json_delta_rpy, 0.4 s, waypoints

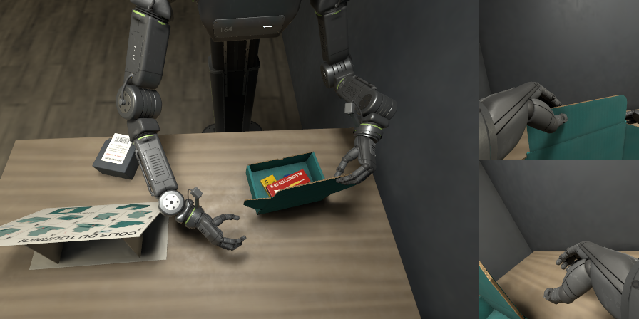R 619 -99 149, -7 90 -43, 99 11 7, 46, tips 12 10 104, 17 68 105, 3 69 105, -10 69 102, -23 71 92. L 557 160 295, 32 -67 -67, -93 -11 -34, 0, tips 14 -36 103, 17 -47 104, 3 -43 105, -10 -41 102, -23 -43 92. Base. Camera 718 -141 829, -41 11 -90, 16 99 4

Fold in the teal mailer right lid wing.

{"right": {"position": {"x": -51.4, "y": 45.3, "z": 0.9}, "rotation": {"roll": 0.0, "pitch": 0.1, "yaw": -2.4}, "grip": 0.62, "thumb": {"thumb_x": 0.0, "thumb_y": -2.0, "thumb_z": 0.0}, "index": {"index_x": 0.0, "index_y": 1.5, "index_z": 0.0}, "middle": {"middle_x": 0.0, "middle_y": 1.5, "middle_z": 0.0}, "ring": {"ring_x": 0.0, "ring_y": 1.5, "ring_z": 0.0}, "little": {"little_x": 0.0, "little_y": 1.5, "little_z": 0.0}}, "left": {"position": {"x": -0.1, "y": 0.3, "z": 0.3}, "rotation": {"roll": 0.1, "pitch": 0.0, "yaw": 0.1}, "thumb": {"thumb_x": 0.5, "thumb_y": -20.5, "thumb_z": -10.5}, "index": {"index_x": -0.2, "index_y": 12.9, "index_z": -6.2}, "middle": {"middle_x": 1.0, "middle_y": 13.9, "middle_z": -9.0}, "ring": {"ring_x": 0.0, "ring_y": 2.0, "ring_z": -1.0}, "little": {"little_x": 0.0, "little_y": 0.1, "little_z": 0.0}}, "base": {"forward": 0.0, "left": -0.1, "turn_left": 0.0}}
